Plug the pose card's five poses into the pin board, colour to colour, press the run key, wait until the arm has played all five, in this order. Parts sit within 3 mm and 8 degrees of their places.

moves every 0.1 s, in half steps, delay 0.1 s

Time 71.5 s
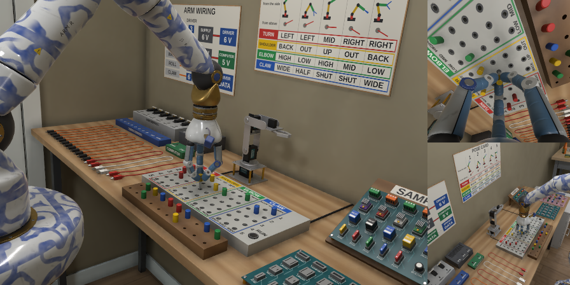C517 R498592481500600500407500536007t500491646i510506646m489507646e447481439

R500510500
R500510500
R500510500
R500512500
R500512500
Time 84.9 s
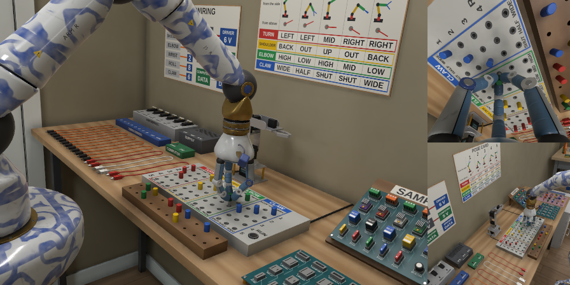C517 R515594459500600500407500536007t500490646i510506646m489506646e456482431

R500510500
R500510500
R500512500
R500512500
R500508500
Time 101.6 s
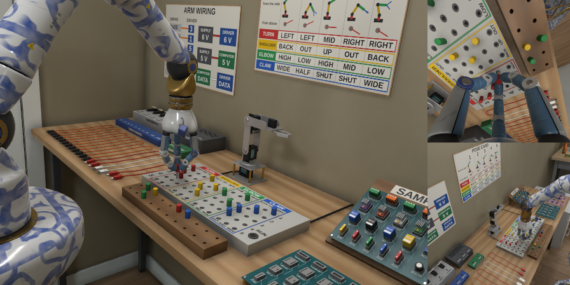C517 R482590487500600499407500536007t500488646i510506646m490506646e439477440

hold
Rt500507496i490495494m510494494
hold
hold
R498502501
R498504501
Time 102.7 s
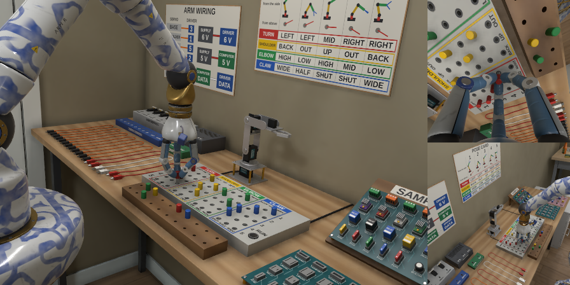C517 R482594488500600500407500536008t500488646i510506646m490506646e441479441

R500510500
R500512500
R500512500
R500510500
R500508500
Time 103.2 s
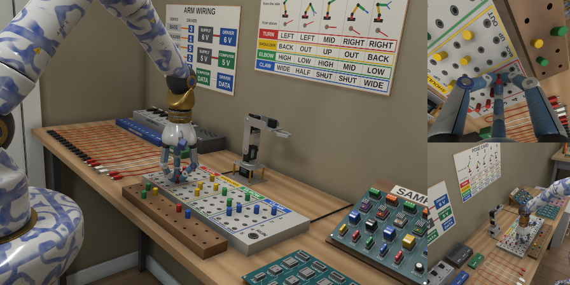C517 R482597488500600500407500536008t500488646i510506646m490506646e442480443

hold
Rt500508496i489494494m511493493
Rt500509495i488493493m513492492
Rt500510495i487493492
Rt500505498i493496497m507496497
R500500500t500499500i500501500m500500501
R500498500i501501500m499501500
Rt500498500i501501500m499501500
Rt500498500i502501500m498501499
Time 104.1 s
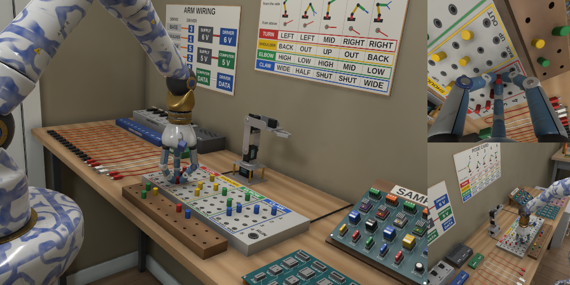C517 R482597488500600500407500536012t500486646i512507646m488507646e442480443

Rt500497500i503502500m497502500
R500492500
R499480498t500498500m497502500
R494470491t500498500i502501500
R486464480m498501500
R469470459t500498501
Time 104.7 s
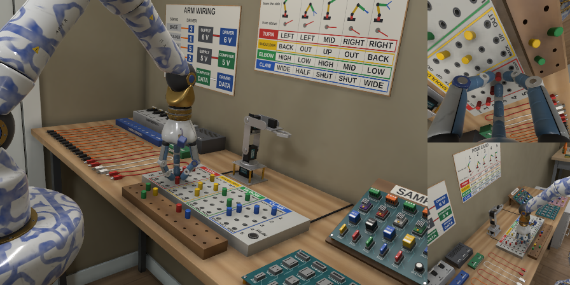C517 R481593487500600500407500536019t500483646i515509646m485509646e439477439

R452484437
R442498424
R439506421
R448512432
R464518452
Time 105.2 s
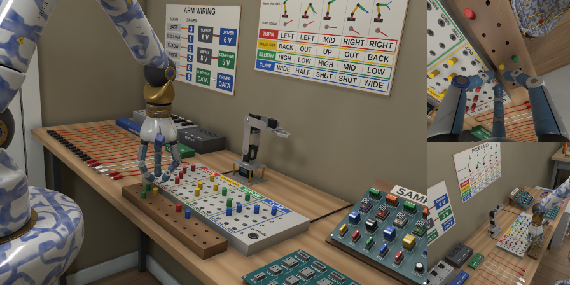C517 R466591468501600501407500536021t500481647i516509646m484509646e431468427

R481518473
hold
hold
hold
R500514500t500504500i498499500m502499500e501506514
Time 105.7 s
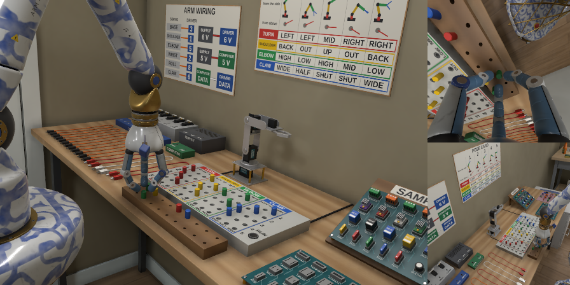C517 R464593465500600500407500536021t500481647i516509646m484509646e431467427

R499526498t500505500i497498500m504498500
R500524500t500505500
R502512499t500505500i497498500m504498500
Rt500505500i497498500m504498500
Rt500505500i497498500m504498500
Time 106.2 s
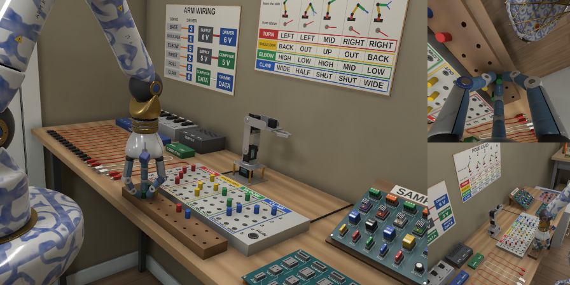C517 R464598465500600500407500536011t500488647i512507646m488507647e432469430

Rt500501500i500499500m501499500
R500498500t500505497i494496496m507496496
R498488501t500510494i488493493m513492492
R500472500t500513492i484491490m516491489
R500452500t500512493m515491490
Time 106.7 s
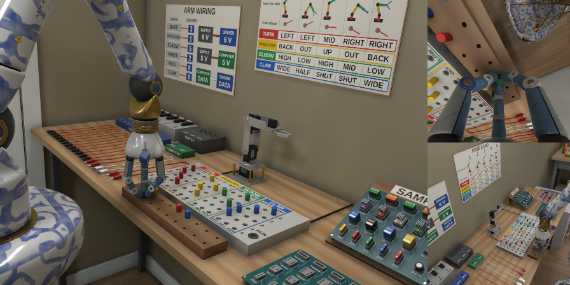C517 R464596465500600500407500536007t500490646i511506646m490506646e431468428

R504442499
R523452498
R547470494t500511494
R574486492
R593494489
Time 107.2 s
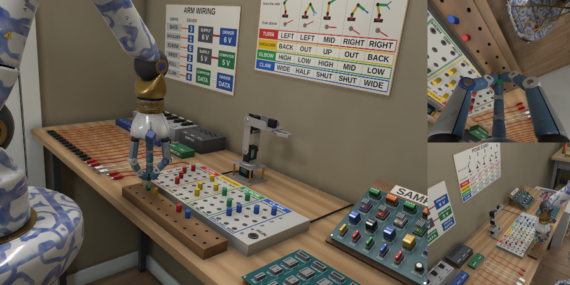C517 R473585464500600500407500536007t500490646i511506646m490506646e430466423

R600500487
R602502486
R600504487
R596510488
R572526491
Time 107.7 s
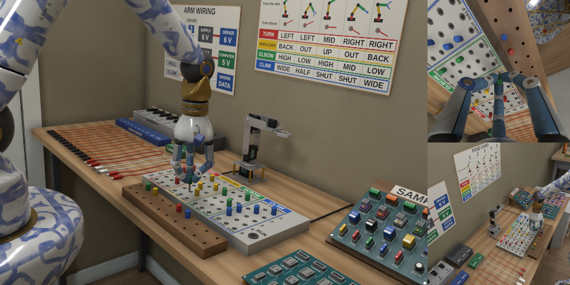C517 R497585460499600500407499536007t500490646i511506646m490506646e445473427

R545540495e534528521
R519530499
hold
hold
hold
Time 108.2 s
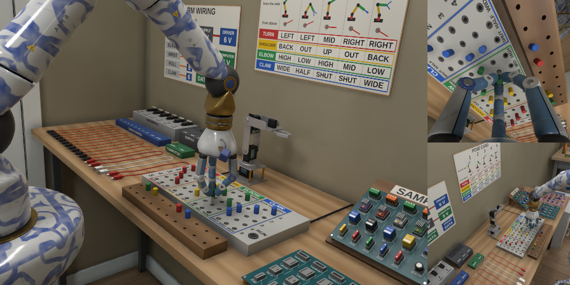C517 R505591459500600500407500536007t500490646i511506646m490506646e450477430

R500500500
hold
R500504500i484493491m515492491
R501508502
R501510502
R500510500
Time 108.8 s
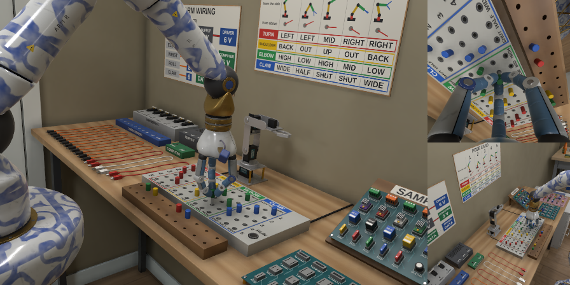C517 R505592459500600500407500536007t500490646i511507646m490506646e450478430

R499512498
R500512500
R500512500
R500510500
R500510500
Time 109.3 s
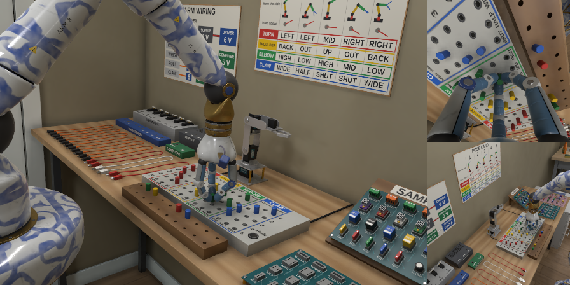C517 R505596459500600500407500536007t500490646i511507646m490506646e452479431

R500512500
hold
hold
R499502498
hold
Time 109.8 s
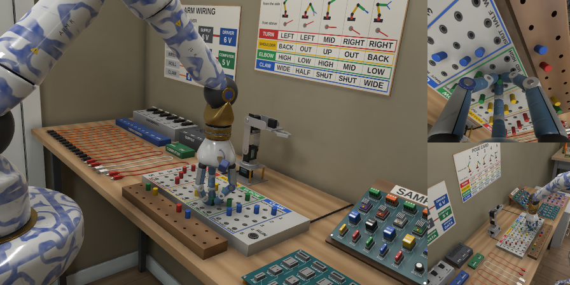C517 R505597459500600500407500536007t500490646i511507646m490506646e452480431

Rt500510495i485492491m515493491
Rt500505498i493496496m507497496
R500500500t500499500i500500501m500500501
Ri501501500m499500500
R500500500t500498500i501501500m499501500
Ri502501499m499501499
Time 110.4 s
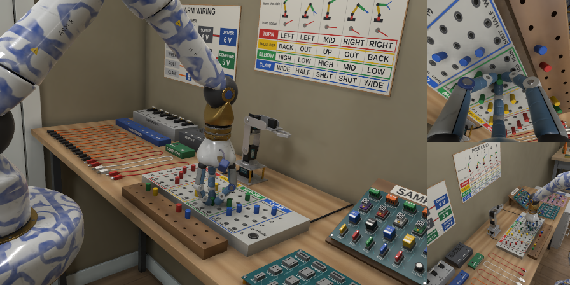C517 R505597459500600500407500536011t500488646i513508646m488507646e452480431

R500498500t500497500i503502500m498502500
R500490500t500494500i505503500m495503500
R500480500m496502500
R494470496t500496500i501500500
R484464491
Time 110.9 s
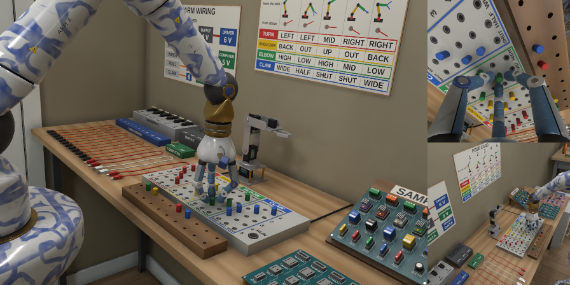C517 R505594459500600500407500536022t500482646i517510646m484509646e451478430

R467470483
R449484475i500500501
R439498470
R436506467
R446512472
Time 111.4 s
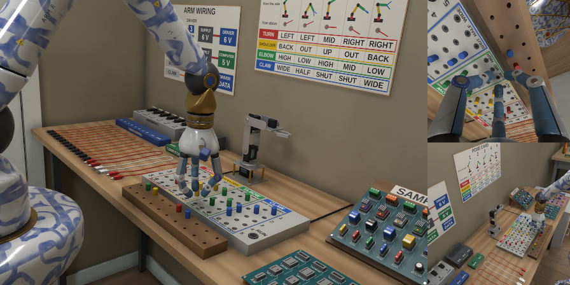C517 R492590453500600500407500536022t500481646i517510647m484509646e442470424

R462520480
R479518489
hold
hold
hold
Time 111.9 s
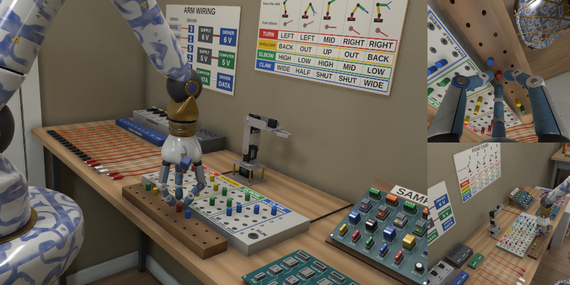C517 R486593450500600500407500536022t500481646i517510647m484509646e440469423

R500502500i499500500
R500514500t500504501i495497500m503498501
R500524500
R500522500t500505500i495497499m504498500
R499512498t500506500i495497500m505497500
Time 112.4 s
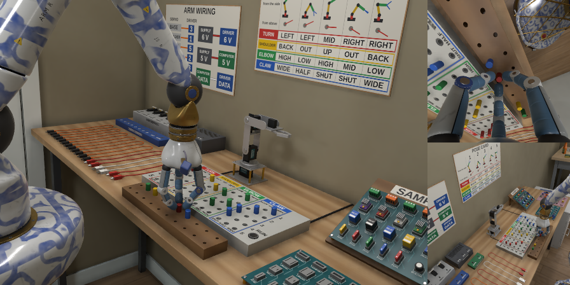C517 R486598450500600500407500536013t500486647i512507647m487507647e442471425

R499504498t500506500i495497500m505497500
Rt500506500m502499500
Rt500504497i494497496m506496496
R500500500t500509494i488493492m513493492
R500488500t500512492i483490488m518489488
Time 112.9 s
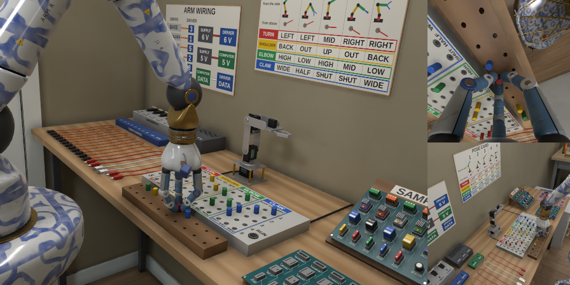C517 R486598450500600500407500536008t500489647i510506647m488506647e443471425

R501470502i484491489m517491489
R500452500
R499444503i485492490
R494452517m516491490
R489468539
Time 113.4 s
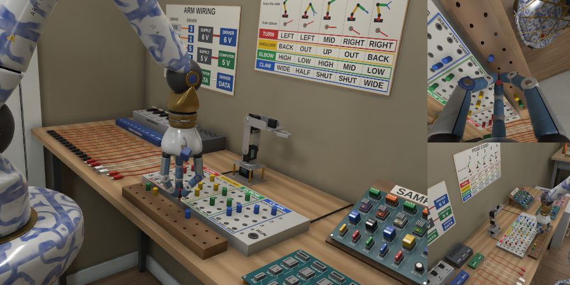C517 R486587451500600500407500536007t500490646i510505646m489506646e437467420

R483486560e488504524
R477496573e492510535
R474500581
R474500581
R476504580
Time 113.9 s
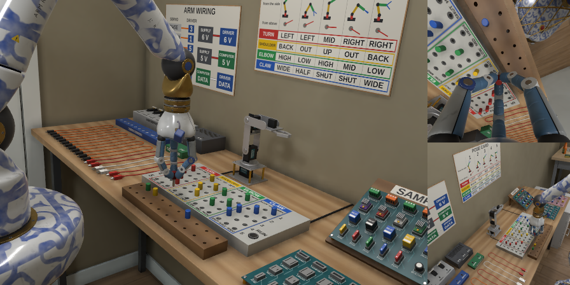C517 R480585470500600499407500536007t500490646i510505646m489506646e435469428

R476510576
R481526557
R488538535
R495530515i484493491
hold
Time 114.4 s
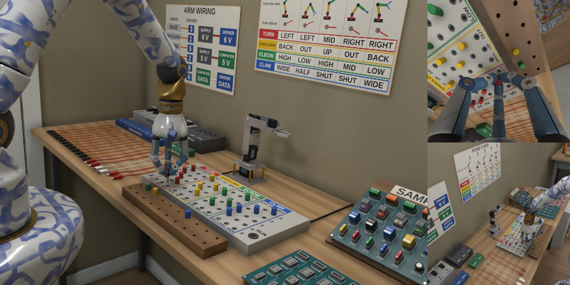C517 R476591483500600499407500536007t500490646i509505646m489506646e436475437

hold
hold
hold
R500502500
R501504502
R501508502
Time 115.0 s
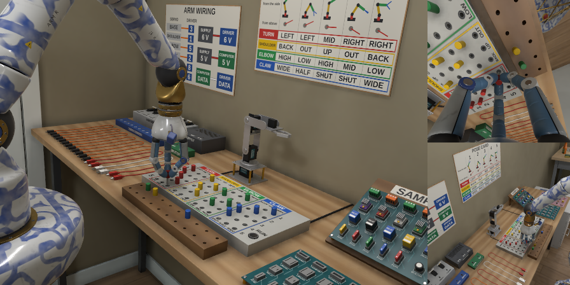C517 R476592483500600500407500536007t500490646i509505646m489506646e437475437

R500510500
R499510498
R499510498
R500512500
R500512500
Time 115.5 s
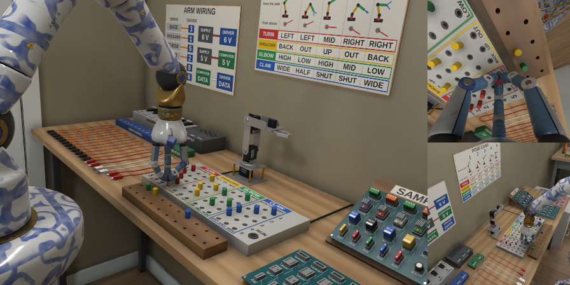C517 R476595483500600500407500536007t500490646i509505646m489506646e438476439

R500510500
R500510500t500511494i483493490
R502512499
R502508499
R500504500
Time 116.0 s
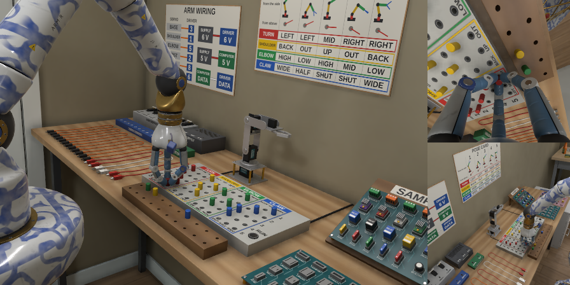C517 R476597483500600500407500536007t500490646i509506646m489506646e439477440

R500502500
hold
Rt500510495i484494491
Rt500505498i492497496m508496496
R500500500t500499500i500499500m500500501
Ri501500500m499500500
R500500500t500498500i501501500m499501500
Rt500498499i501501499m498501499
R500498500t500497500i503502500m497502500
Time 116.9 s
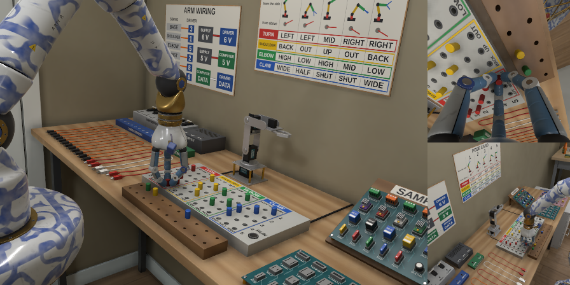C517 R476597483500600500407500536012t500487646i511506646m487508647e439477440

R500490500t500495500i506504500m495503500
R500480500t500495500i505503500m497502500
R497470493t500496500i503502500m499501500
R493464481
R484472463
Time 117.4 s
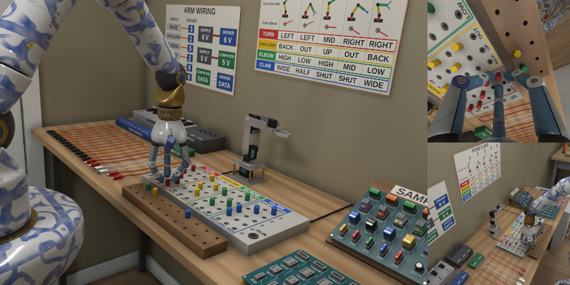C517 R475591480500600500407500536022t500481646i516510646m483510647e436474436

R474492446
R475510443
R481520458
R489518477
hold
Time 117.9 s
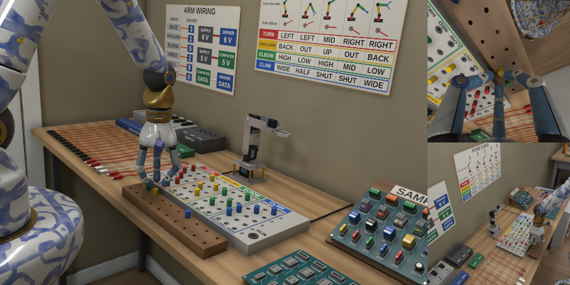C517 R470594470500600500407500536022t500481646i516510646m484510647e434470430

hold
hold
R500502500m500499500
R502514499t500504500i497498500m504497500e501506513
R502524499
R500522500t500504500i496498500m505497500
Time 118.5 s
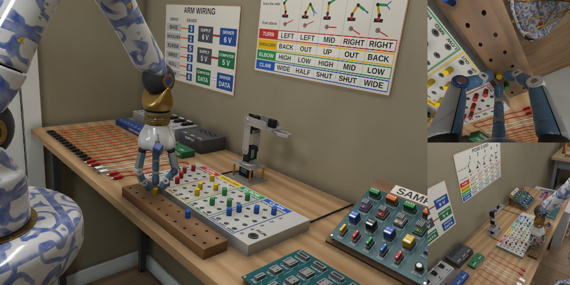C517 R470595470500600500407500536019t500483646i515509646m485508647e434471432

R500512500t500504500i496498500m505497499
Rt500504501m505497500
Rt500504500i496498500m502499500
Rt500505500i501500500m500501500
R499498498t500503498i496497498m505498497
